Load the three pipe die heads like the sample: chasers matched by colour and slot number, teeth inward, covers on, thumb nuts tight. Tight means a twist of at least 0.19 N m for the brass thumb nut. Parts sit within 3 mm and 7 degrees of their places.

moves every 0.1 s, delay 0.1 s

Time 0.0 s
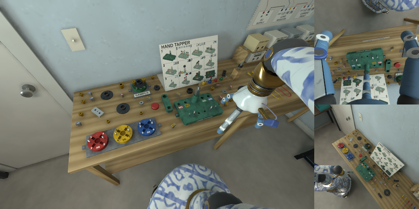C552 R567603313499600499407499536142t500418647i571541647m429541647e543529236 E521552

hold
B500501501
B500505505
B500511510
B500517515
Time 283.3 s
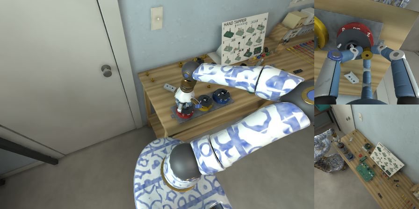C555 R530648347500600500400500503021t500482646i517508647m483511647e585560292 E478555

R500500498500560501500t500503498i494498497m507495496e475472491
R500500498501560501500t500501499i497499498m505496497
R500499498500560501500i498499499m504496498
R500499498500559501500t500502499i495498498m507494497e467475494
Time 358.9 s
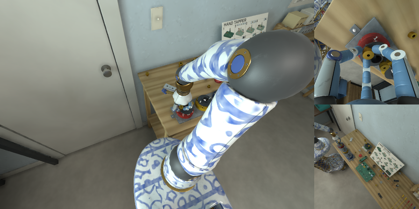C555 R529649347508599507576489565023t500482647i519511647m484510648e536530285 E478555

Rt500506500
hold
R500500500t500505497i491495496m509495496
Rt500516490i477487487m523486486
Rt500525482i466481475m534480474
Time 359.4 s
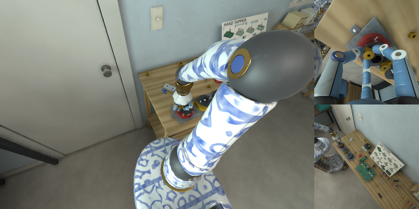C555 R529649347508599507576489565021t500486647i519511647m483510647e536530285 E478555

Rt500527481i465480472m535480471
hold
R501499501500502500500t500525483i465479472m535489475
R501499501500504500500m535491476
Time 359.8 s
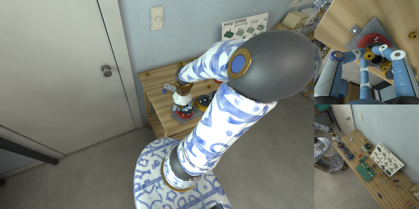C555 R529649346508599507576490565016t500488645i517511646m485502645e537530285 E478555

R501499502501508500500i465478472
R501499502501513500500m535491475
R501499502500516500500
R500499502500517500500i465481472m535491475
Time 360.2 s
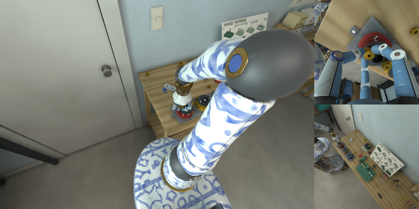C555 R529649347509599506583489555015t500488645i519509646m485504645e536530286 E478555

R500499502500511500500
R500499503500505500500i463484472
R501499503
hold
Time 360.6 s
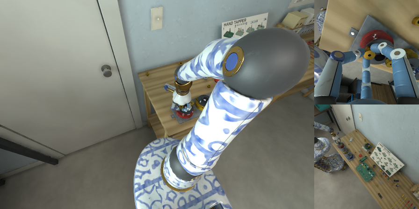C555 R529649346510599504590490541016t500488645i520506646m487506645e535530287 E478555

R501499503501501500500t500524484i462485472
R501499503501508500500
R500499503500515500500
R500499503500512500500i461487472m533487475
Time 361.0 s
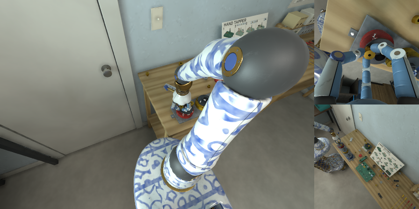C555 R529649346510599504591489539016t500488645i521506646m487507645e535530287 E478555

hold
Rt501523485i459489472m531484475
R501499504
R501499504500502500500t501523485i458490471
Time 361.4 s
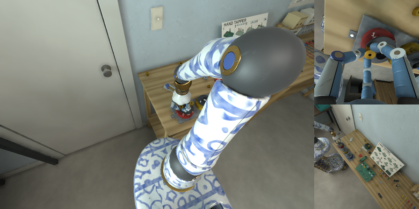C555 R529649346510599503596489527016t500489644i521504646m488509645e534530287 E478555

R501499504500509500500
R501499504501515500500t501522486i458491472m532484475
R502499504501512500500
Rt501521486i458491471m532489476
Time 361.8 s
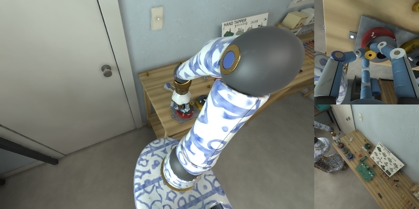C555 R529649346510599502598489516014t500489644i521504646m488504644e534530288 E478555

R503499503500502500500t501521487
Rt501520487i458492470m533488475
R503499503500502500500t501520487i457492470
R503499503500509500500t501520487i458493470
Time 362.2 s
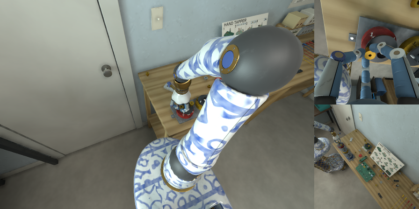C555 R529649347510599501599490512014t500489644i520504645m487505645e535530288 E478555

R503499503500515500500t501520488i458493471m534488474
R503499502501512500500t502519488i458494472
Rt502519488i458496472m534486474
Rt502519488
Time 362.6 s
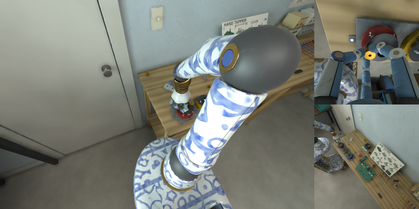C555 R529649347510599499599490499014t500490644i519502645m487507645e535530289 E478555

R503500502500501499500t502518489m534484473
Rt502518488i457498471m533484473
R504499502500501500500t502518489m533484474
Rt502518489m532484474
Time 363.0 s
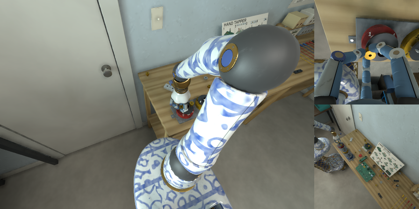C555 R528649347511599499599489496014t500490644i520502645m487507645e535530290 E478555

Rt502517490i456499471m533484474
Rt501513493i463497478m527487482
R504498501t500505498i488497495m510495495
R503497501t500500499i501500500m500501500
R503497501501500500500t500500499i501501500m500501500e501500497
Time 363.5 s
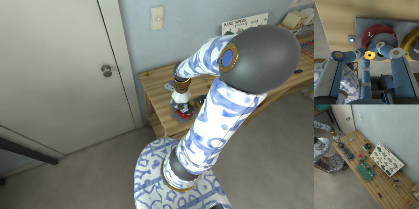C555 R529649347510599499599490496016t500488645i520501645m486506646e535530289 E478555

R502497502501498500500t500500499i501503500m499501500
R502498501500497500500t500500499i501503500m499501499
R501499501500495500500t500495499i504506500m496504499
R501499500500490500500t500491500i505509501m494506500
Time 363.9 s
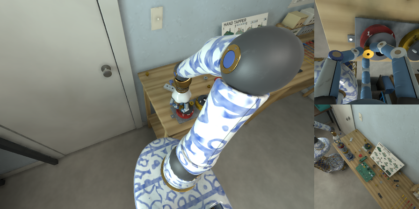C555 R529648347510599500599490500022t500484646i522503645m483507646e535530288 E478555

R500499499500483499500t500489500i503508501m493506500
R500500499500474499500t500493501i499506501m496503501
R500501499500467500500t500498501i497502501m499501501
R501502499499463500500e504500494
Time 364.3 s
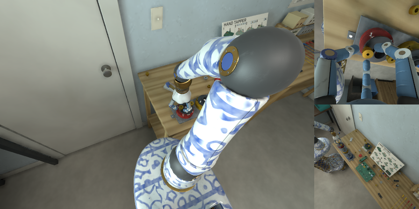C555 R529648347510599503595489530038t500474646i525512646m477513646e534530287 E478555

R501502499499465500500i498500500
R501502499500478500500
hold
R500500500500499500500
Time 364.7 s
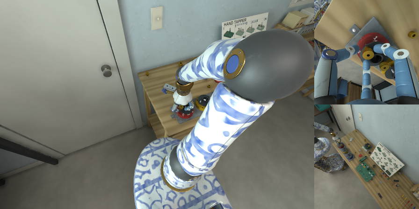C555 R529649347508599507576489565035t500474646i522513646m477513647e535530285 E478555

hold
Rt500502500i498499500m503498500
Rt500505500i496498500m504497500
Rm504497500
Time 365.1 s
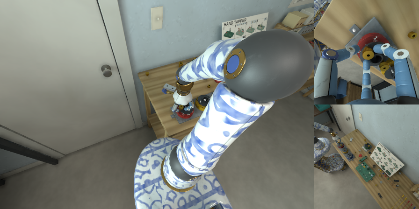C555 R529649347508599507576489565033t500475646i522512646m479512647e535530285 E478555

Rt500505500i496498500m505497500
Rt500505500i496498500m505498500
Ri500501500m505498500
Rt500505500i501500500m501500500
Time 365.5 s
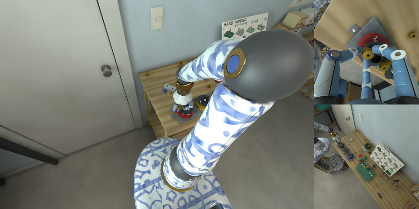C555 R529649347508599507576489565024t500481646i519511647m483510647e535530285 E478555

Rt500505500
Rt500501500i499499500m502499499
Rt500510495i485491493m517490491
Rt500520488i472484483m529483481
Ri473485482m528484480
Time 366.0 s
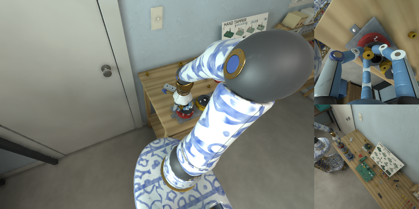C555 R529649347508599507576489565020t500485647i519510647m485509647e535530285 E478555

Rt500519488i474486483m527484481
R500499501500502500500
R500499501500504500500t500519489
R499500501500508500500
R499499501500513500500t500522487i471485480m530483478
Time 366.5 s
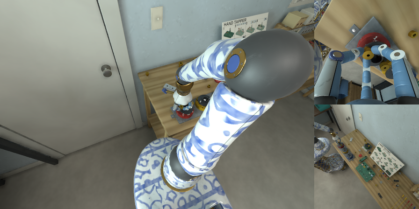C555 R529649347508599506577490563018t500486645i517509646m486508646e535530285 E478555

R499499501501516500500t500524485i468484477m532481474
R499499501501517500500t500526482i464483473m535480470
R499499502500511500500t500526483m535483472
R500499502i462485472m534483472
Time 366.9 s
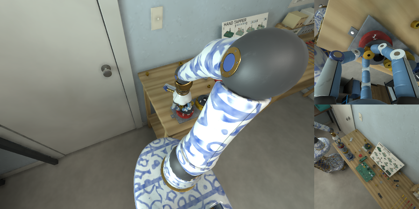C555 R529649347510599505589489545016t500487645i519507646m486506646e534530286 E478555

R500499502t500525484
hold
R500499502501502500500
R500499502501509500500i461487473
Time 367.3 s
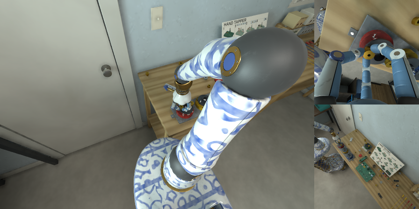C555 R529649347510599504590489542016t500487645i519507646m487507646e534530287 E478555

R500499503500516500500
R500499503500513500500
Rt500524484i460489472m532480472
hold
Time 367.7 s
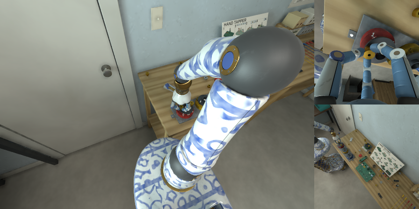C555 R529649346511599502595489528016t500487645i520505646m488509646e534530287 E478555

Ri459491472m532478472
R500499503501502500500
R500499503501509500500e504501502
R500499503500516501500t501523485i458492472m532477471
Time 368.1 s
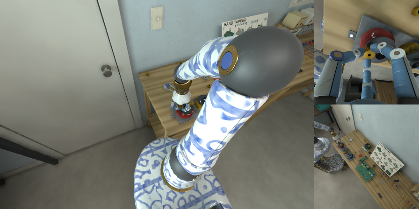C555 R529649347511599503596489525016t500488644i520505646m488509646e534530287 E478555

R501499504500513501500
R501499503t501523485i457494471m531475471
Rt501523485i459495472m532474470
hold
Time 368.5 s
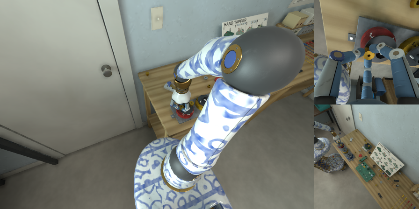C555 R529649347510599501599490512016t500488644i519504645m487511647e535530289 E478555

R501499501500502500500t501523485i459496472m532473469
R501499501501509500500
R501499501501516500500t501523486i458498473m531472469
R501499501500513500500
Rt501522486i458500473m530470469
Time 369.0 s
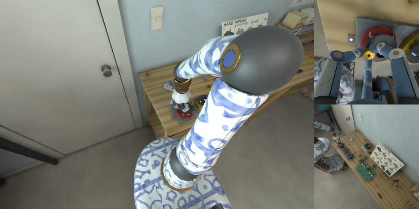C555 R529649347510599500599490504016t500488644i519503645m487512647e535530289 E478555

R502499501
Rt500521485i466485474m530494478
Rt500514491i478487483m519495487
R505496493500501499500t500505498i494496496m507500497
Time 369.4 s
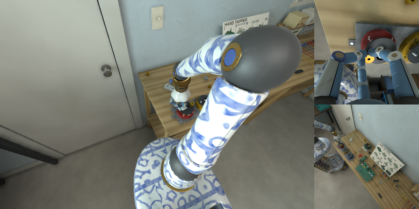C555 R528649348510599500599490497005t500493641i510507644m492490639e536531289 E478555

R505495493t500499500i504506502m501502500
Rt500499500i505507503m501503500
Rt500500498i503509502m501503499
Rt500500498i503505501m501503499
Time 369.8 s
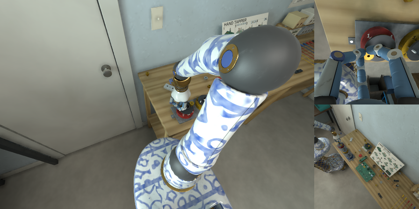C555 R528648348510599500599490496010t500489644i513500643m488490640e534530288 E478555

R503500497t500496499i505507501m495506501
Rt500486501i512512502m489515504
Rt500481502i515514502m487518506
Rt500484503i509509502m488517506
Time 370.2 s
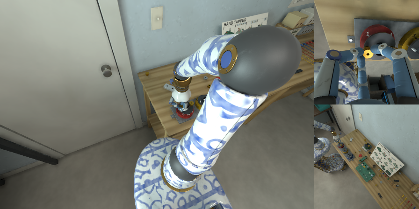C555 R529647347511599500599489496021t500482643i520509645m484496641e534530288 E478555

Rt500493502i502502501m493512503
Rt500500501i497499500
Ri497498500
Rt500501500i499499500m501501500
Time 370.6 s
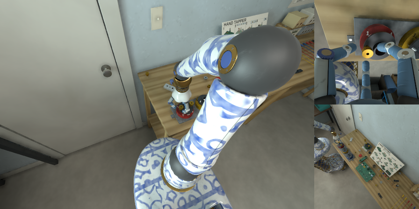C555 R529647347511599500599489496048t500467646i529517647m474513646e534530288 E478555

R500501500t500504500i496497500m504499500
Rt500504500
R500501500500499500500t500504500i496498500
R500500500500498500500t500505499i494496498m506497498
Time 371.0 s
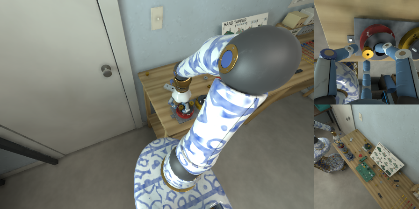C555 R529648347511599500599489496039t500472646i524514646m476514646e534530288 E478555

R500499500500497500500t500500501i499500500m500500501
R500499500500496500500t500505499i494496498m506496499
R500500499500491500500t500513495i484491493m515491493
R500500499500484500500t500499500i501501501m499500501
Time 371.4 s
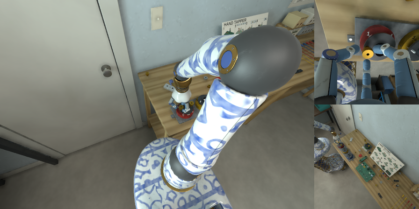C555 R529648347511599500599489502030t500476646i520511645m480512646e534530288 E478555

R500500499500476500500t500495502i505503502
R500500499499468500500i506504502m492505503e501499494
R501501499499463500500t500497501m496503501
R502502499500463500500i501500500m499501500e506499495
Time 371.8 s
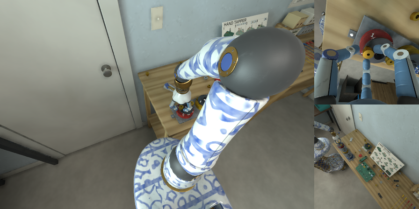C555 R529648347510599504591490540035t500474647i522513646m478512647e533530286 E478555

R501502499500475500500
R500501500500490500500
hold
R500500500
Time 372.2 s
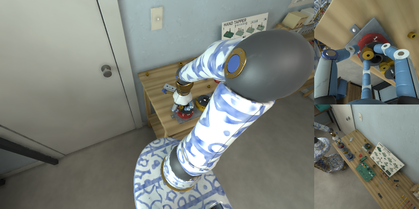C555 R529649347508599507575490565036t500474647i523513646m477513647e535530285 E478555

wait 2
Rt500504500i497498500m504498500
Rt500505500i496498500
Rt500505500m504498500
Rt500505500i496498500m505497500
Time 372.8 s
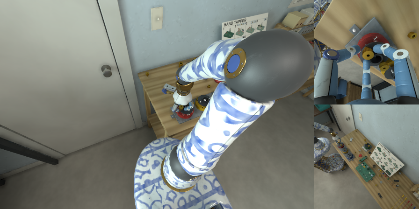C555 R529649347508599507576490565033t500476647i522512646m479512647e535530285 E478555

Rt500505500i496498500
Rt500505500i496498500m505497500
Rt500505500i501500500m501500500
Rt500503500i501500500
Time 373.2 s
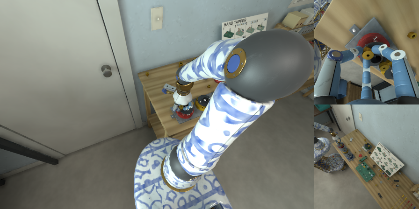C555 R529649347508599507576490565022t500483647i518510647m483510647e535530285 E478555

Rt500509496i487492494m513492493
Rt500519489i472484483m527484482
Rt500528480i463479470m536479469
Ri464480471
R500499500500501500500t500527482m535480470
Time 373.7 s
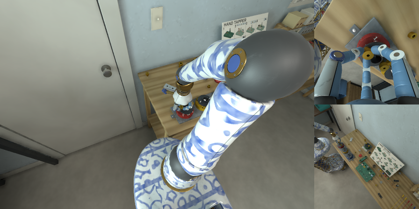C555 R529649347508599507576490565018t500486646i517509646m485509646e535530285 E478555

R500499500500503500500t500526483m535480471
R500500500500505500500
R500500500500509500500
R500499500500513500500
